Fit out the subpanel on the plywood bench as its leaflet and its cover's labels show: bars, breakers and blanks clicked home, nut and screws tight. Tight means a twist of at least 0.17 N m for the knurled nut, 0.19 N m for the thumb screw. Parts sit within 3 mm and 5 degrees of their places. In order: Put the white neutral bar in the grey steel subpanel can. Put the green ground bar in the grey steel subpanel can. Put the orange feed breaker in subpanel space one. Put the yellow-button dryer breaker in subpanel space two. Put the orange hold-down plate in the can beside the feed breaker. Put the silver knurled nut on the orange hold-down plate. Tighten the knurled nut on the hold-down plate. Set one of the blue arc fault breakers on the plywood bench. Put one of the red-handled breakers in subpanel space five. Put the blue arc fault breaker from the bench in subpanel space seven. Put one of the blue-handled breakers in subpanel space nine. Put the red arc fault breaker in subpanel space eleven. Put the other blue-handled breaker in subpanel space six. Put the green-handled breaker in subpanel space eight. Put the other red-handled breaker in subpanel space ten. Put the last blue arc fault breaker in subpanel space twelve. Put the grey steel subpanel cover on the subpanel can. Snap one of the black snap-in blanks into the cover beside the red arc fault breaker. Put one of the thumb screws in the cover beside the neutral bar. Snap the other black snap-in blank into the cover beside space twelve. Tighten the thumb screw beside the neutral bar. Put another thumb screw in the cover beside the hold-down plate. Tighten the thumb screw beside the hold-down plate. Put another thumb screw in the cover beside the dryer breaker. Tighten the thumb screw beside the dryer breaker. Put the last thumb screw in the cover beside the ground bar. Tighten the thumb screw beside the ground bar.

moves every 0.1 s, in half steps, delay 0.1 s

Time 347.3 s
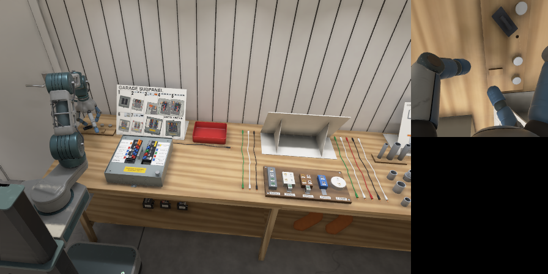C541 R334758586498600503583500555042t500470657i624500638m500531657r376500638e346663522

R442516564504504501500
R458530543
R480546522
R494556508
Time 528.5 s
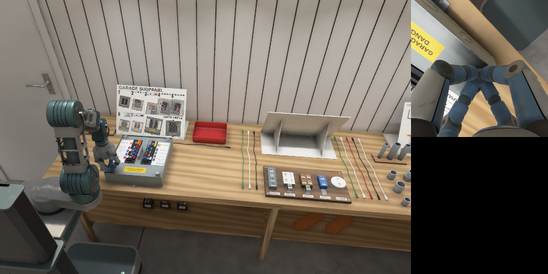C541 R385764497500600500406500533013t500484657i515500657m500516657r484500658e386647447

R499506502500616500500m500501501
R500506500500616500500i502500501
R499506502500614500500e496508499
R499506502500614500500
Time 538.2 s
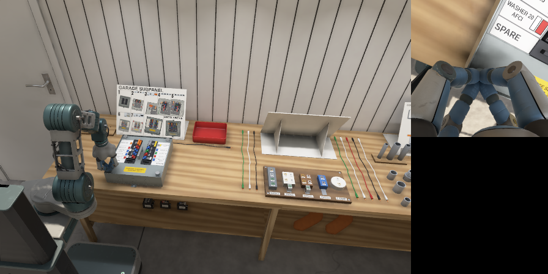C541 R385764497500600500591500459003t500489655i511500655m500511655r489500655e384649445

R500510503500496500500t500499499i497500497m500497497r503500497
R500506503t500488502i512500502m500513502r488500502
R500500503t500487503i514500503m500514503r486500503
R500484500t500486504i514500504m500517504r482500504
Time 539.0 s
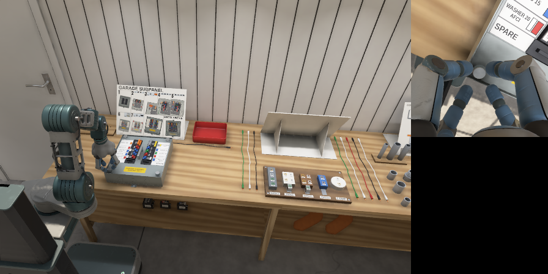C541 R385760497500600500592500461034t500474658i526500658m500527657r472500658e384648442

R500502500
R498494503t500493500i508500500m500507500r494500500
R493466515t500481500i519500500m500519500r481500500
R485442529t500473500i527500500m500527500r473500500
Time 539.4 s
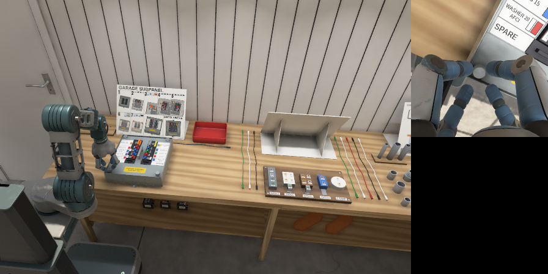C541 R385759498500600500592500461040t500470657i530500658m500529658r470500658e384648441

R473444547m500522500
R462454564
R455460572
R455460572
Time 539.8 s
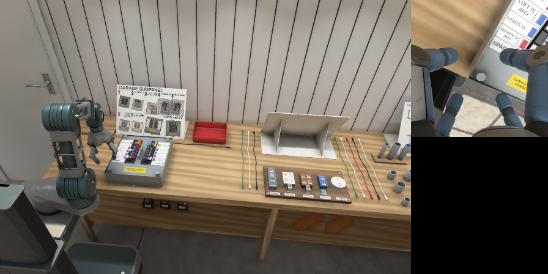C541 R379747509500600500592500461088t500446657i553500658m500553658r447500658e384648447

R457460573
R457460573e486514556
R455460572
R460462563
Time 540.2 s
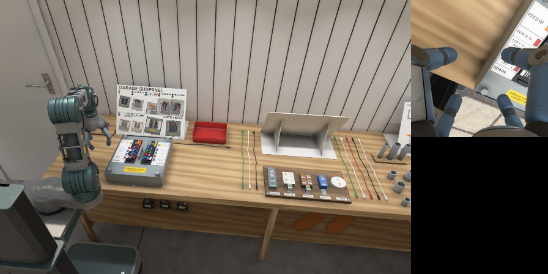C541 R369738524500600500592500461089t500446657i554500658m500554658r446500658e381650459

R476478540
hold
hold
R500500500
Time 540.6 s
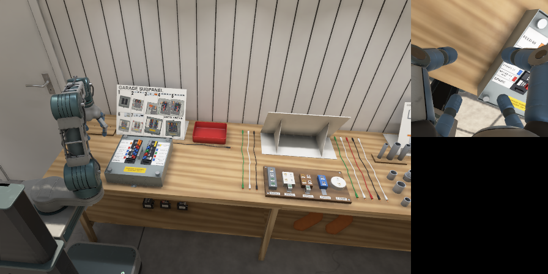C541 R365734531500600500592500461089t500446657i554500658m500554658r446500658e381651463

hold
hold
hold
hold
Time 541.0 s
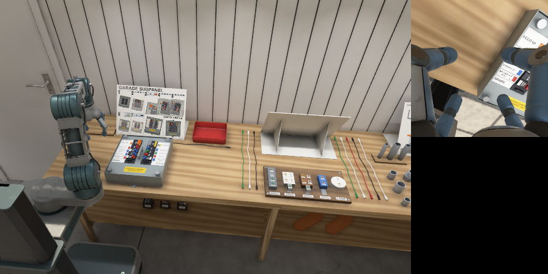C541 R365734531500600500592500461089t500446657i554500658m500554658r446500658e381651463

hold
hold
hold
hold
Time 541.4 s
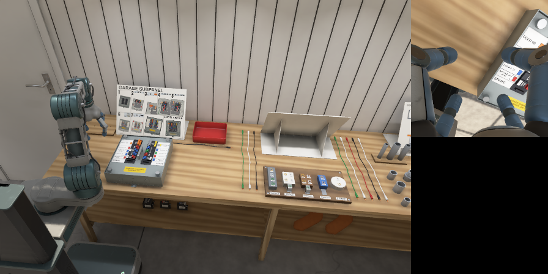C541 R365734531500600500592500461089t500446657i554500658m500554658r446500658e381651463

hold
hold
hold
hold
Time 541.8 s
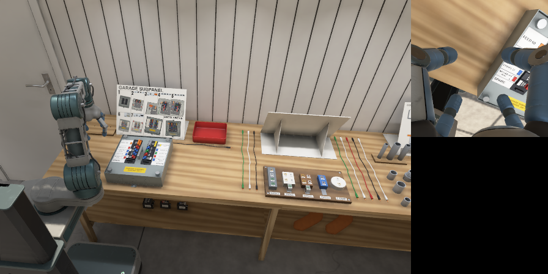C541 R365734531500600500592500461089t500446657i554500658m500554658r446500658e381651463

done
